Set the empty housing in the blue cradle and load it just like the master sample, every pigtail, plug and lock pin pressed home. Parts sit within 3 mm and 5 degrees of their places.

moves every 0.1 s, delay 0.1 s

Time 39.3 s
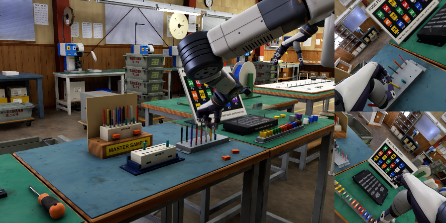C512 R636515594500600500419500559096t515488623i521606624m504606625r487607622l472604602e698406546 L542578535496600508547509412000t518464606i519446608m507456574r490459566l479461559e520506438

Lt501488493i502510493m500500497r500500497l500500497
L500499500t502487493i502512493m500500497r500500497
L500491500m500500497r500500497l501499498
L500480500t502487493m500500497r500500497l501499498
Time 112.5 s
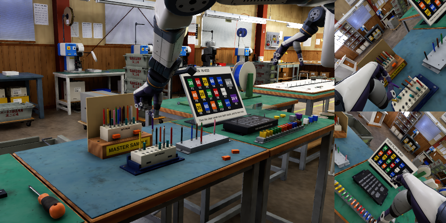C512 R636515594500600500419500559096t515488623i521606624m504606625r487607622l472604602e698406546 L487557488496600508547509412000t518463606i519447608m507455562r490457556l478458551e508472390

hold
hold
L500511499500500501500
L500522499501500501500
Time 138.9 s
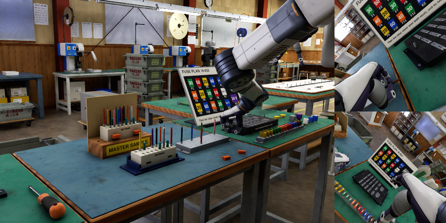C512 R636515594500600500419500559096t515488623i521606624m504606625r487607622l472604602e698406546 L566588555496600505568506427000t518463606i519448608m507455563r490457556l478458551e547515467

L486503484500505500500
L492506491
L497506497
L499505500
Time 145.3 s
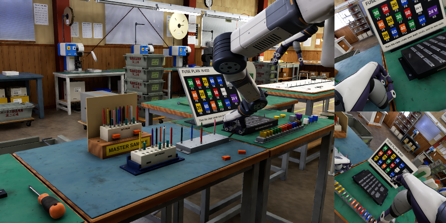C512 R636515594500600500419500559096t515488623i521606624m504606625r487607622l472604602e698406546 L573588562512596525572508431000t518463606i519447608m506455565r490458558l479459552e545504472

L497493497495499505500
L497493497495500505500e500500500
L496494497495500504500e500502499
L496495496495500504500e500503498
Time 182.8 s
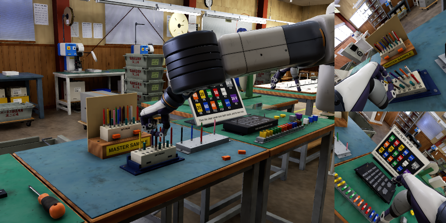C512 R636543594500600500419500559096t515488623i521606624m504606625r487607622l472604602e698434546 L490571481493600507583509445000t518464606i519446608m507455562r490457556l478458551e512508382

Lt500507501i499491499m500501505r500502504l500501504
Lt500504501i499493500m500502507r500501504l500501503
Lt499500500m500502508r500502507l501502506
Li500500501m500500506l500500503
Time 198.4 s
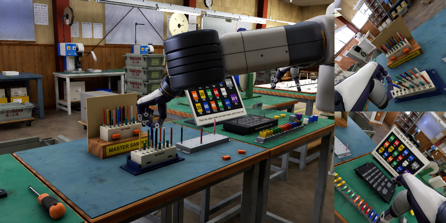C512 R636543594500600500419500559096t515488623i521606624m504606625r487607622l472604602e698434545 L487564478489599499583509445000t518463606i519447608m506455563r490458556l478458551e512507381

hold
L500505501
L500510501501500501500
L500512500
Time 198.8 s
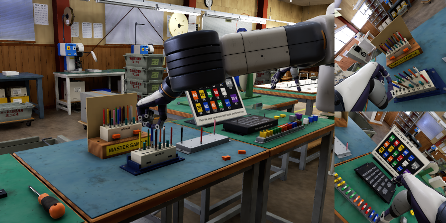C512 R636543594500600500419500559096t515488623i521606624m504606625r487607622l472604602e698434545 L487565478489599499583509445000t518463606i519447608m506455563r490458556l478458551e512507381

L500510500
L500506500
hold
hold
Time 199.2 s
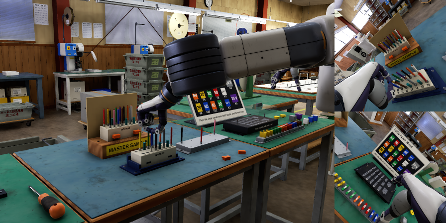C512 R636543594500600500419500559096t515488623i521606624m504606625r487607622l472604602e698434545 L487568478488599500583510445000t518463606i519447608m506455563r490458556l478458551e512509382

hold
L500505500t503481488i504517488r499499500
L500508500t503480487i504518487
L500511499i504519487l500500499
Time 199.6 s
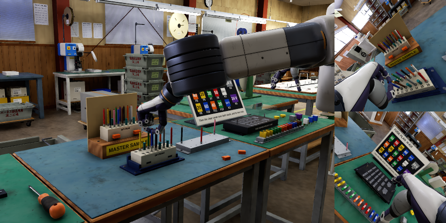C512 R636543594500600500419500559096t515488623i521606624m504606625r487607622l472604602e698434545 L487569478488599500583510445000t518463605i519447608m506455563r490457556l478458551e512509382

L500511499t503480487
L500512499
L500513499
L500512499
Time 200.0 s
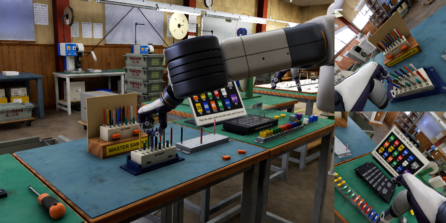C512 R636543594500600500419500559096t515488623i521606624m504606625r487607622l472604602e698434545 L487571478488599500583510445000t517462605i519446608m506455563r490457556l478458551e512510382

hold
L500504499
L499500500t502485492i503515490
L499499500t501495497i501506497
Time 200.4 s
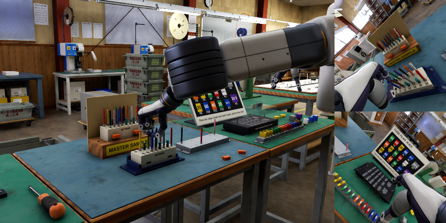C512 R636543594500600500419500559096t515488623i521606624m504606625r487607622l472604602e698434545 L487571478488599500583510445000t517462605i519447608m506455563r490457556l478458551e512510382

Lt500501500i500499500
Lt500503500i500497500
Lt500505500i499494500
Lt500507502i499491500m500501505r500502503l501501503
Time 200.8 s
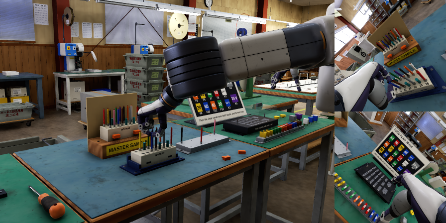C512 R636543594500600500419500559096t515488623i521606624m504606625r487607622l472604602e698434545 L487571478488599500583510445001t517465605i519444608m506455563r490457556l478458551e512510382

Lt500504501i499493500m500501506r501503504l500501503
Lt500501501i499497500m500500506r500502507l501502506
Lm500500506l500501503
Li500501500m500500505r500500504
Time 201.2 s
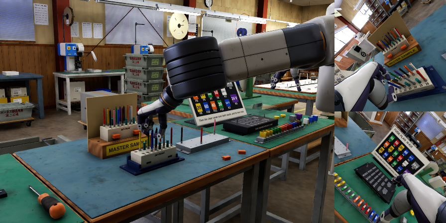C512 R636543594500600500419500559096t515488623i521606624m504606625r487607622l472604602e698434545 L487571478488599500583510445007t517469607i518437608m506456569r490460562l478460555e512510382

Lm500500502l500500502
Lm500500502r500500502
Lr500500502
Ll501500502
L500493501m500500501
L501481502
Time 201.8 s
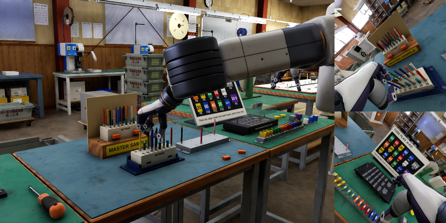C512 R636543594500600500419500559096t515488623i521606624m504606625r487607622l472604602e698434545 L487571478488599500583510445006t517468607i518438608m506456573r490460566l479461559e512510382

L508477511500502500500
L521485526499505500500e492497523
L531496540499507500500e489501537
L537502548499508501500
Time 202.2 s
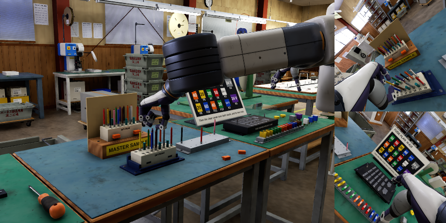C512 R636543594500600500419500559096t515488623i521606624m504606625r487607622l472604602e698434545 L492564484488599500581510442006t517468607i518438608m507457574r490460566l479461559e509509389

L537503549499508501500
L539504549499509501500
L538504548499509501500
L538504548499509501500
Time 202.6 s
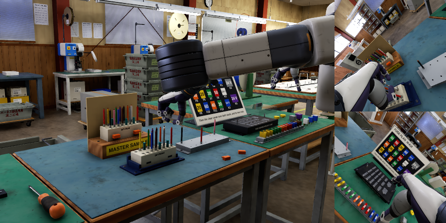C512 R636543594500600500419500559096t515488623i521606624m504606625r487607622l472604602e698434546 L505565501487599500574510434006t517468607i518438608m507457574r490460566l479461559e507511404

L537503548499508501500
L538503549499508501500
L539503549499508501500
L539504548499509501500
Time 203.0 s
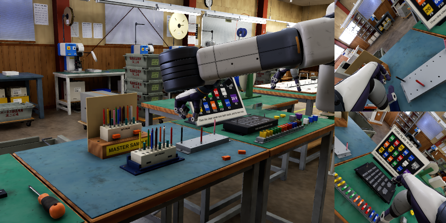C512 R636543594500600500419500559096t515488623i521606624m504606625r487607622l472604602e698434546 L522567523486599500565509425006t517468607i518438608m507457574r490460566l479461559e510514431

L538504548500509501500
L538504548500508501500
L538503548500508501500
L538503548499508500500
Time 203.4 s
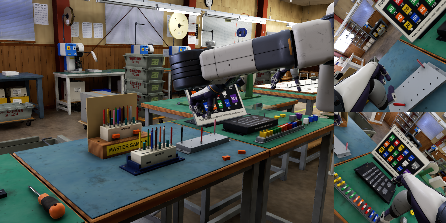C512 R636543594500600500419500559096t515488623i521606624m504606625r487607622l472604602e698434546 L536568542484599500556509418006t517468607i518438608m507457574r490460566l479461559e518515451

L533508543499508500500e527506539
L526518533500506501500
L516524519500504501500
L506523508
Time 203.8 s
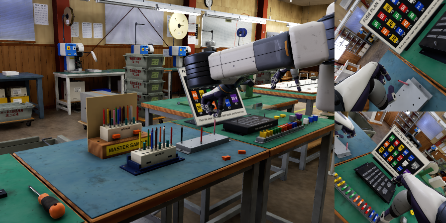C512 R636543594500600500419500559096t515488623i521606624m504606625r487607622l472604602e698434546 L549573557484599500548508413006t517468607i518438608m507457574r490460566l479461559e527518464

L500516502
hold
hold
hold
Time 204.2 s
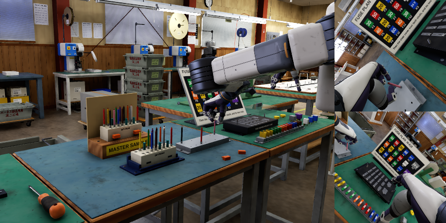C512 R635543594500600500419500559096t515488623i521606624m504606625r487607622l472604602e698434546 L549578558484599500547508412006t517468607i518438608m507457574r490460566l479461559e528520464

Lt501495500i501505500
hold
Lt500496500i500505500
Lt500498500i501505500
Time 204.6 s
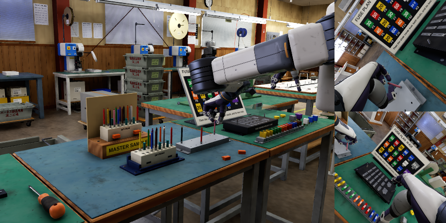C512 R636543594500600500419500559096t515488623i521606624m504606625r487607622l472604602e698434546 L549578558484599501547508412000t518464607i519442608m507456574r490460566l479461559e528520464

Li501505500
Lt500499500i501505500
Lt500500498i500503498
Lt501493495i501507495m500500498r500500497l500500498
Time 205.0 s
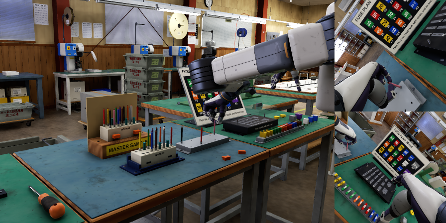C512 R636543594500600500419500559096t515488623i521606624m504606625r487607622l472604602e698434546 L549578558484599501547508412000t518464607i519446609m507456574r490460566l479461559e528520464

L500501500t501487491i502511491m500500497
Lt502486492i503512492m500500497r500500497l501500497
L500499500t502485492i503513492m500500497r500500497
L500491500m500500497r500500497l501499498
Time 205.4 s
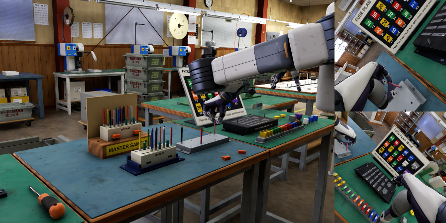C512 R636543594500600500419500559096t515488623i521606624m504606625r487607622l472604602e698434546 L549578558484599501547508412000t518463605i519447607m507456571r490460563l479461557e528520464

L500480499t501489494i502510494m500500497r500500497l500500498
L496468495t501494497i501506497m500500497r500500497l500500498
L491462489m500500497l500500498
L480467476m500500497r500499497l500499498e478486476
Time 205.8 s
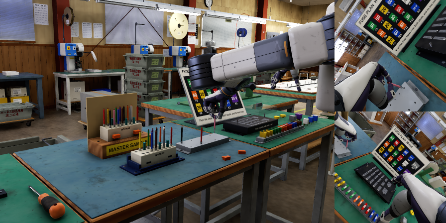C512 R636543594500600500419500559096t515488623i521606624m504606625r487607622l472604602e698434546 L548569557483599501547509412000t518463606i519447608m507456567r490460560l479460554e525514462

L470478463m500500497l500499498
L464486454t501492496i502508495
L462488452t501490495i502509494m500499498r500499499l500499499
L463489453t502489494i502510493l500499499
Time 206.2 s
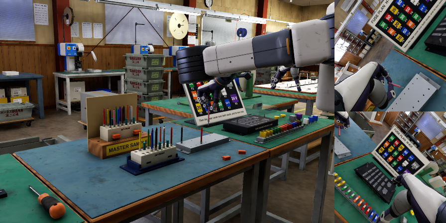C512 R635543594500600500419500559096t515488623i521606624m504606625r487607622l472604602e698434546 L537561543483599501547509412000t518463606i521447608m507456564r490459557l479459552e514511445

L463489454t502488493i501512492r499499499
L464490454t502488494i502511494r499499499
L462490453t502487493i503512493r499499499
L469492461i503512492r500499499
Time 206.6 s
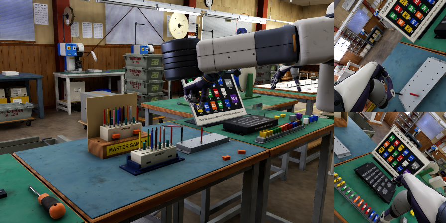C512 R636543594500600500419500559096t515488623i521606624m504606625r487607622l472604602e698434546 L523557525483599501547509412000t518461605i520450606m507455563r490458556l478458551e507507423

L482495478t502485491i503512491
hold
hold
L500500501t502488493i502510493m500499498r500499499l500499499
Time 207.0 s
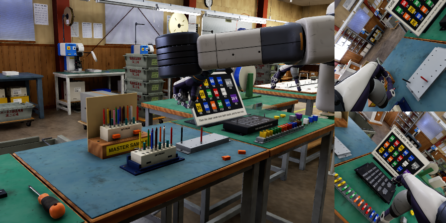C512 R636543594500600500419500559096t515488623i521606624m504606625r487607622l472604602e698434546 L516555517484599501547509412000t517460606i520450607m507455563r490457556l478458551e506505416

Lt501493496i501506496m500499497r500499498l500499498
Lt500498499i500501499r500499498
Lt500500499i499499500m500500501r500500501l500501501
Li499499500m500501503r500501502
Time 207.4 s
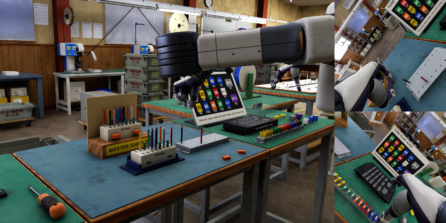C512 R636543594500600500419500559096t515488623i521606624m504606625r487607622l472604602e698434546 L516555516484599501547508412000t517460605i521451607m507454560r490457554l478457549e506505416

Lt500505505i498490506m500501507r500501503
Lt499528517i497470512m498495528r500503514l502503506
Lt499557514i499443509m497465549r498486546l503502529
Lt497565498i503434495m498427543r496442556l498473552
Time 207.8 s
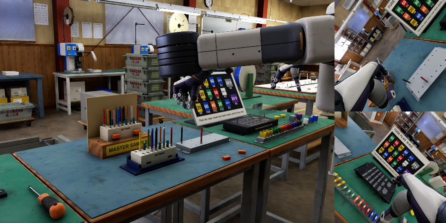C512 R636543594500600500419500559096t515488623i521606624m504606625r487607622l472604602e698434546 L516555517484599501547508412019t517476618i517429617m505455580r490460564l479461554e506505416

Lt497546488i502457491m499424520r496415536l491427538
Lt498523487i503480492m500450498r500429506l487419507
Lt500509492i501491495m500481494l494445484
Lt501504495i501494496m500491495r501488494l500481486
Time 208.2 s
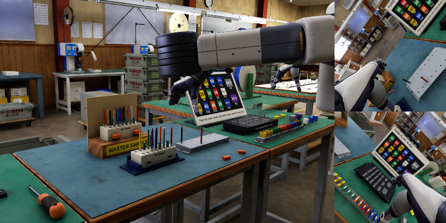C512 R636543594500600500419500559096t515488623i521606624m504606625r487607622l472604602e698434546 L516555517484599501547508412096t514534610i520374611m504377612r487379611l469389597e506505416

Lt499501497i501497497r500492495l501492492
Lt499500499l501495494
L500500502500496498500t501500499l499496496
L499500503500491496500l499498497
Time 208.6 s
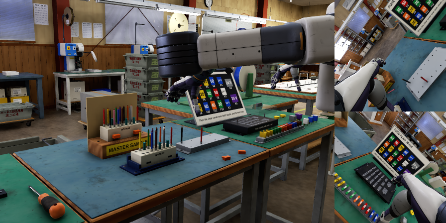C512 R636543594500600500419500559096t515488623i521606624m504606625r487607622l472604602e698434546 L516555517484599501547508412096t514536606i521370607m504370608r488369605l470376585e506505417

L498500505499486494500t501500500l500499499
L498500506499483493500
L498500507499481493500
L497501507499481493500
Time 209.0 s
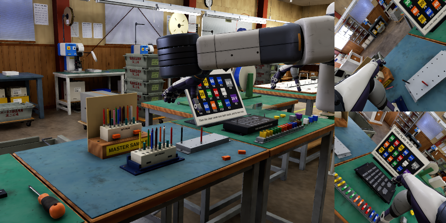C512 R636543594500600500419500559096t515488623i521606624m504606625r487607622l472604602e698434546 L516555518491600498561504421096t515536606i521370607m504370608r488369605l469375583e507506421

L497501507499480492500
L497500507499480492500
L497500507498480492500
L497500507498480492500
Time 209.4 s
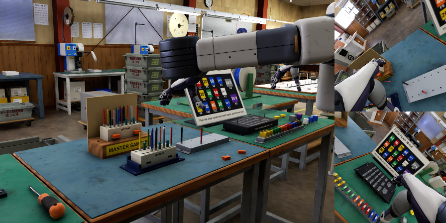C512 R636543594500600500419500559096t515488623i521606624m504606625r487607622l472604602e698434546 L515555521502600496580495440096t515536606i521370607m504370608r488369605l469375583e508507428

L497500507499481492500
L497500506499481492500
L497500506499481492500
L497501506499480492500
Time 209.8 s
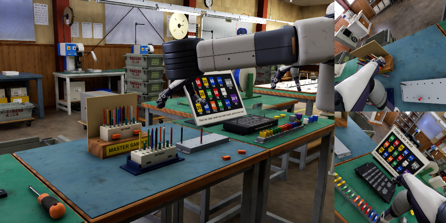C512 R636543594500600500419500559096t515488623i521606624m504606625r487607622l472604602e698434546 L515555524517599497593483467096t515536606i521370607m504370608r488369605l469375583e510508436

L497502505499480492500
L497501505498480492500
L497502505498480492500
L497502505499481492500
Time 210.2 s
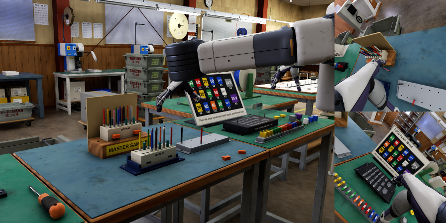C512 R636543594500600500419500559096t515488623i521606624m504606625r487607622l472604602e698434546 L514555526528596501596472494096t515536606i522370607m504370608r488369605l469375583e512509442

L497503504499481493500
L496502503499480493500
L497503503499480492500
L496504503499481492500
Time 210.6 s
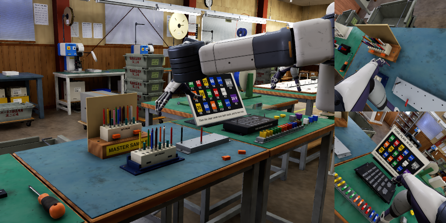C512 R636543594500600500419500559096t515488623i521606624m504606625r487607622l472604602e698434546 L513556528537593508591463520096t515536606i521370607m504370608r488369605l469375583e514510446

L495508503499483493500e503498508
L492512503499486494500e503499507
L486522499499492497500
L482532495500497499500
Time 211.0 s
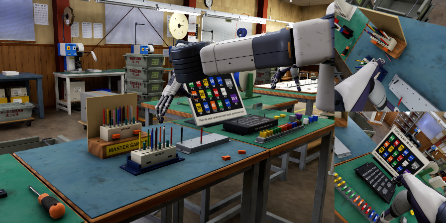C512 R636543594500600500419500559096t515488623i521606624m504606625r487607622l472604602e698434546 L511560529543589516580455539096t515536606i521370607m504370608r488369605l469375583e515511448

L482536493
L484534493
L489530496
L492526498
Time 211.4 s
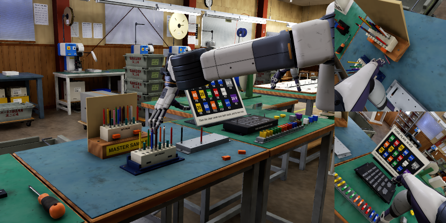C512 R635543594500600500419500559096t515488623i521606624m504606625r487607622l472604602e698434546 L505571527543589516580454540096t515536606i521370607m504370608r488369605l469375583e516515446

L495522500
L496520500
L498513500
hold
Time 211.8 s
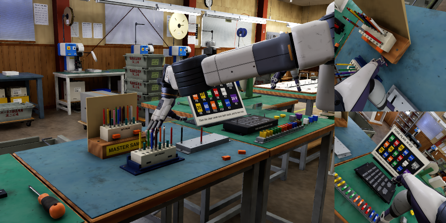C512 R636543594500600500419500559096t515488623i521606624m504606625r487607622l472604602e698434546 L502582527543589516580455539096t515536606i521370607m504370608r488369605l469375583e517519447

hold
hold
hold
L499502497
L498503494
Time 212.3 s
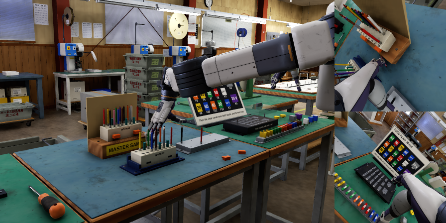C512 R636543594500600500419500559096t515488623i521606624m504606625r487607622l472604602e698434546 L502582526542589516580455539096t515536606i521370607m504370608r488369605l469375583e517519447

L498505493
L499504495
L500504498
L500504500
